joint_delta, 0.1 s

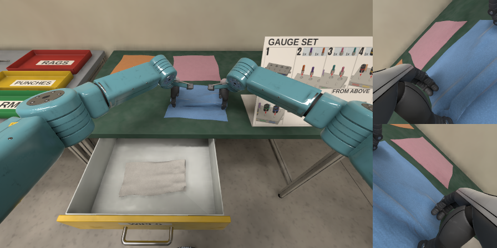R joints 82 23 -77 68 43 -64 55, 685 -153 865, 1 0 -100, 100 -7 1, 54, tips 15 12 124, 21 82 125, 4 82 125. L joints 86 5 -83 49 49 -57 48, 701 50 865, 1 0 -100, -100 7 -1, 56, tips 15 -11 124, 21 -82 125, 4 -82 125. Torso joints 259. Base. Head 0 49. Camera 165 0 1311, 66 0 -75, 0 -100 0

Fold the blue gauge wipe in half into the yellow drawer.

R497503499508496499506509t501494501i500503500m500503500 L497504499509497498506505t500502501i500496500m501497501 B500500500
